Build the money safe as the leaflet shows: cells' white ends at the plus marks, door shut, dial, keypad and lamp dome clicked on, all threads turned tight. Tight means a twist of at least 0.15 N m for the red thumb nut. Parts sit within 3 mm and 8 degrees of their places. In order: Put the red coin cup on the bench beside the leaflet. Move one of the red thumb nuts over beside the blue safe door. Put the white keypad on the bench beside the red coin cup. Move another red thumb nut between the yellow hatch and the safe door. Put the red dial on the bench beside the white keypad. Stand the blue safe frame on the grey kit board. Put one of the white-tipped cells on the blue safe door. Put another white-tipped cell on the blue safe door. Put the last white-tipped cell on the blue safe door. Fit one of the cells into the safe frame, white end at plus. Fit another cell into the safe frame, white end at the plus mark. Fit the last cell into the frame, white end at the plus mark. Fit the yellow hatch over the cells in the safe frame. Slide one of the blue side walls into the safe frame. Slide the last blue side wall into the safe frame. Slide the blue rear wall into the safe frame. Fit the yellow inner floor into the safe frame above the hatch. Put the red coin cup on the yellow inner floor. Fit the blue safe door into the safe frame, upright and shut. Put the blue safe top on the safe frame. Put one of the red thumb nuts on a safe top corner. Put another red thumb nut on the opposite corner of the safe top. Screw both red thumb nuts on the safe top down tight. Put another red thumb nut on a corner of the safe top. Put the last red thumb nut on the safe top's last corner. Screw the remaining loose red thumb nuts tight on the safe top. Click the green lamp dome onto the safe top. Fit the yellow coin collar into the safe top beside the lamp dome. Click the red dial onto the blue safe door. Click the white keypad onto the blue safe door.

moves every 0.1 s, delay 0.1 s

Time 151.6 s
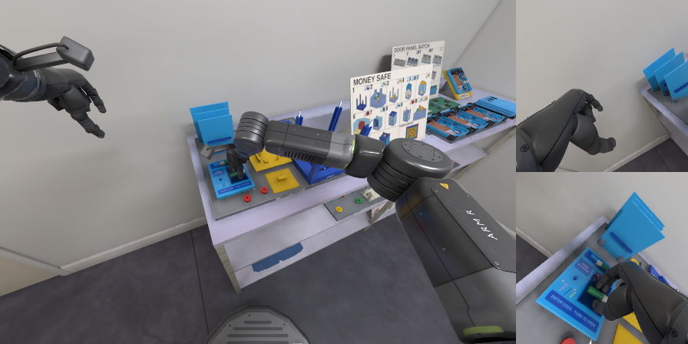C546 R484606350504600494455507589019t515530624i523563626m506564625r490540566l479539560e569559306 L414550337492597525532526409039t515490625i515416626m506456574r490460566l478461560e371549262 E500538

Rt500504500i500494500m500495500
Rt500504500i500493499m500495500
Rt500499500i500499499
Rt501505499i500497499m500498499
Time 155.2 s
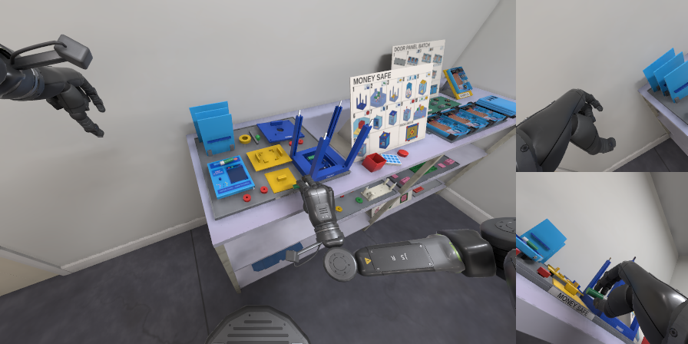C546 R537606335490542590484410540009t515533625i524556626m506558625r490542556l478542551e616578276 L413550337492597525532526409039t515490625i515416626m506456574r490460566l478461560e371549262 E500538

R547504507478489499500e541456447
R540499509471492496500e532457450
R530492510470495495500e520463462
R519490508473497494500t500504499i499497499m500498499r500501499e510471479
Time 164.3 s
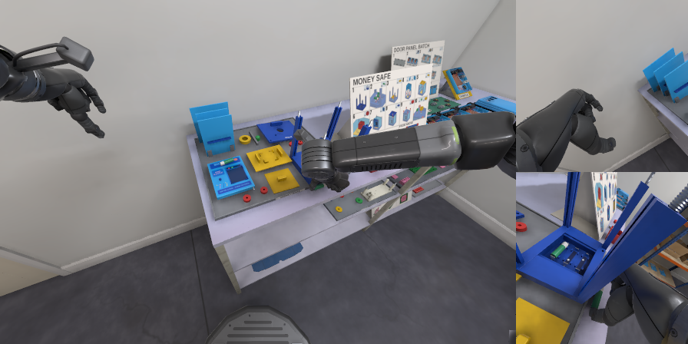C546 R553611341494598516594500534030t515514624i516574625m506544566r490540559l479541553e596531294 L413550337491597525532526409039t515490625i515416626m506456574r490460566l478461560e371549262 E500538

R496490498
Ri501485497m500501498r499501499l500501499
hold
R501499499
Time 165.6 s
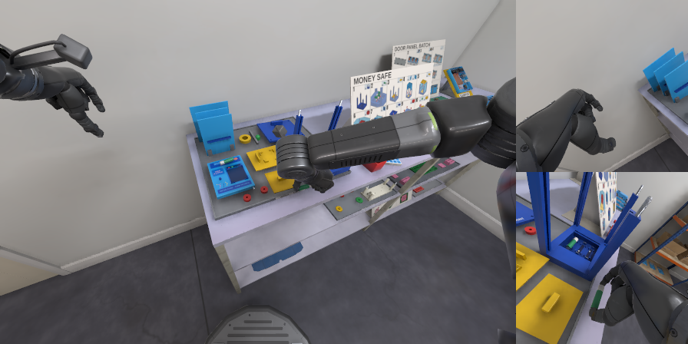C547 R536605334494598517594500534031t515514624i515574625m506545563r490543556l478542551e586528298 L413550337492597525532526409039t515490625i515416626m506456574r490460566l478461560e371549262 E500538

R474496506500501500500
R478496515
R483497523500501499500
R487498529500501499500
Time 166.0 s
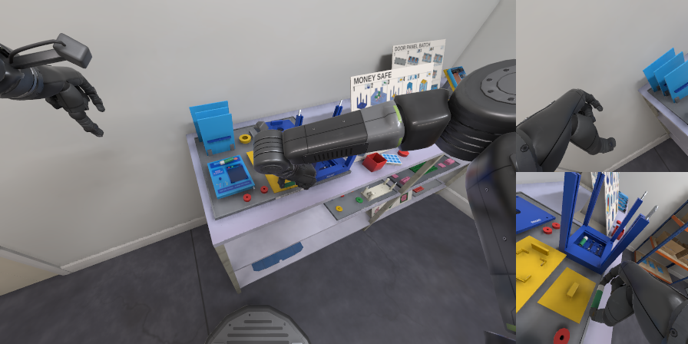C547 R526604338494598516594500533031t515514624i515574625m506545563r490543556l478542551e575528301 L414549337492597525532526409039t515490625i515416626m506456574r490460566l478461560e371549262 E500538

R490500528
R492503523501501500500
R496505513
R499506505
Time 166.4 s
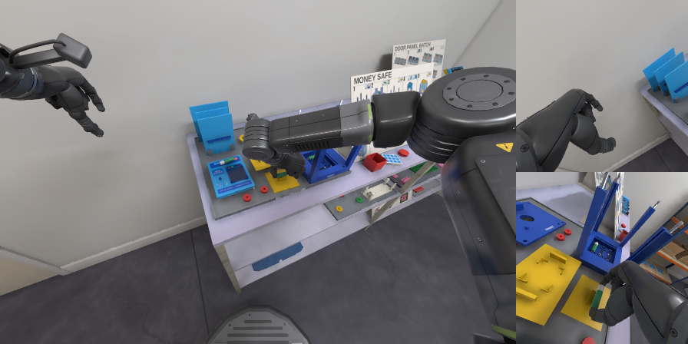C547 R522605348496599516595499532031t515514624i515574625m506545563r490543556l478542551e569531303 L414549337492597525532526409039t515490625i515416626m506456574r490460566l478461560e371549262 E500538

R501504500
R501502499
hold
hold
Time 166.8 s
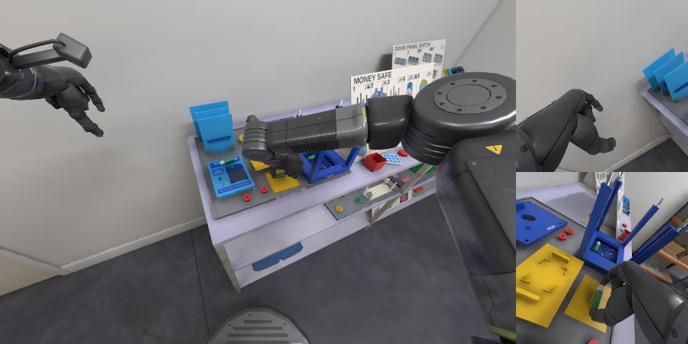C547 R522607349496599517595499532031t515514624i515574625m506545563r490543556l478542551e567532304 L414549337492597525532526409039t515490625i515416626m506456574r490460566l478461560e371549262 E500538

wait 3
R501500499e498499500
R501500499500500501500e497498500
R501501499499500501500
R501501499499500501500
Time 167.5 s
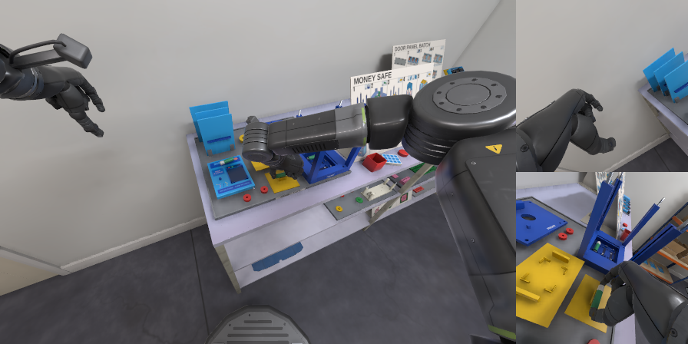C547 R522607349495598517595499532031t515514624i515574625m506545563r490543556l478542551e567532304 L414549337492597525532526409039t515490625i515416626m506456574r490460566l478461560e371549262 E500538

hold
Rt500512499i501489499
Rt500504500i500496500
Rt500499500i500501500
Rt500499500
Rt500498500i500502500
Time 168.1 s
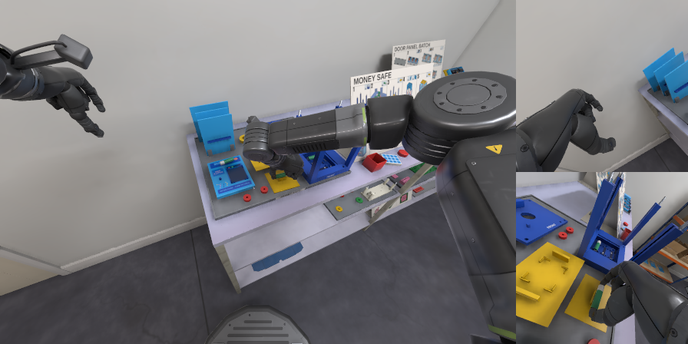C546 R522607349495599516595500532033t515512624i515576625m506545563r490543556l478542551e567532304 L414550337492597525532526409039t515490625i515416626m506456574r490460566l478461560e371549262 E500538

Rt500498500i500502500
Rt500495500i500507500m500500502r500499501l500499501
Ri500508500m500499506r500499502l500500503
Rt500498500m500498507r500498506l500499504
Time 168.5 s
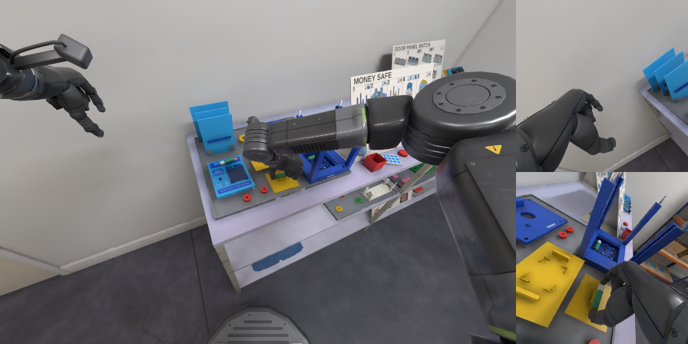C547 R522608349495599516595500532039t515509625i515580625m506545564r490543556l478541552e567532304 L414550337492597525532526409039t515490625i515416626m506456574r490460566l478461560e371549262 E500538

Rt500501500m500499507r500499504l501497504
Rt500501500m500500506r500499507l501498504
Rr500499505l501499504
R501498499
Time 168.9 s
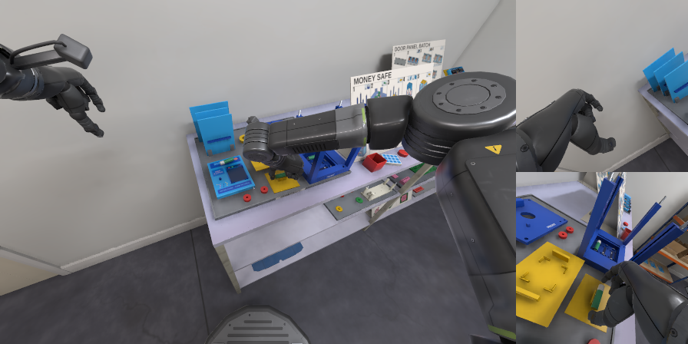C547 R522608349495599516595500532041t515508624i515585625m506543573r490541563l479539557e567532304 L414550337492597525532526409039t515490625i515416626m506456574r490460566l478461560e371549262 E500538

R501494499m500500501
R501489499r500500501l500500501
R501485499
R501482499
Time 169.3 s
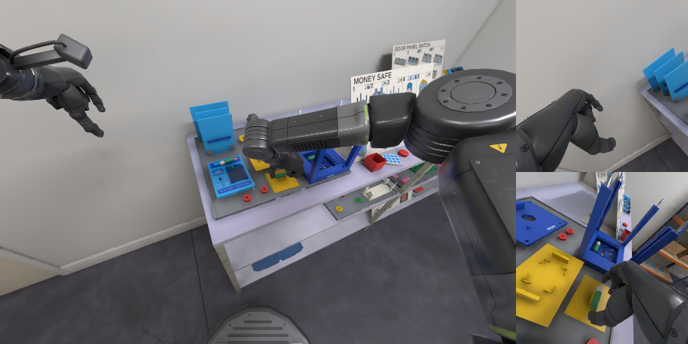C547 R522605349495599516595500532041t515508624i515585625m506543574r490540566l479539560e568531304 L414550337492597525532526409039t515490625i515416626m506456574r490460566l478461560e371549262 E500538

R501477499
R501474499
R501480499
R501488500
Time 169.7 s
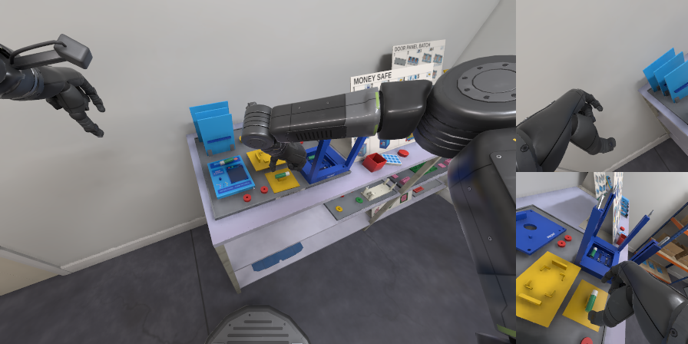C547 R522597349495599516595500532041t515508624i515585625m506543574r490540566l479539560e569528302 L414550337492597525532526409039t515490625i515416626m506456574r490460566l478461560e371549262 E500538

hold
hold
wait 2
Rt500498500i501504500m500500504
Rt500492501i503510501m499505523
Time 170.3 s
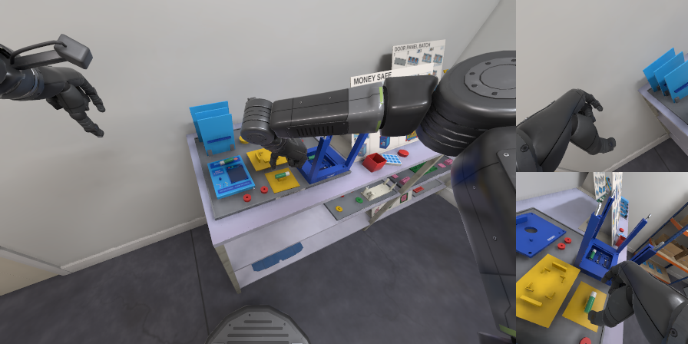C547 R522595349495599516595500532041t515508624i515585625m506543574r490540566l479539560e569526302 L414550337492597525532526409039t515490625i515416626m506456574r490460566l478461560e371549262 E500538

Rt500485500i505515500m499528544
Rt500483498i506514499m500552543
Rt500488498i506510499m501555526
R501498499i504506499m502537507
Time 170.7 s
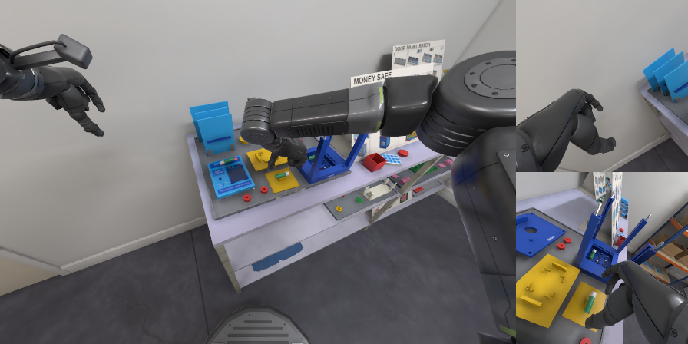C547 R522595349495599516595500532075t515494625i520600626m505568618r490540566l479539560e569526302 L414550337492597525532526409039t515490625i515416626m506456574r490460566l478461560e371549262 E500538

Rm501517500
Rt500499500
R501499497500499500500t500502501i500498501m500499500
R501499490500491499500t500504501m500497500
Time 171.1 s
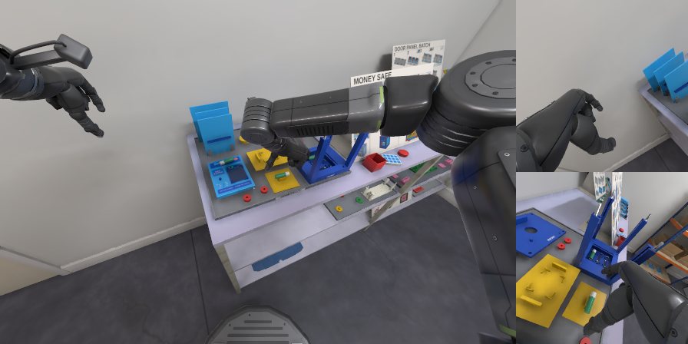C547 R522595349495599516595500532096t515488623i524605624m506606625r490540566l479539560e569526302 L414550337492597525532526409039t515490625i515416626m506456574r490460566l478461560e371549262 E500538

R501499483499482498500t500509502i500496501m500494500r500500498l500501498e513491494
R501499482499479498500t500503501i500497500m500496500r499500500l501500500e514489493
R501499484499482499500t500504501i500501500m500499500r499500500e512492494
R501499485499484499500t500508502i500501500m500497501r500500499l500500499e514496495
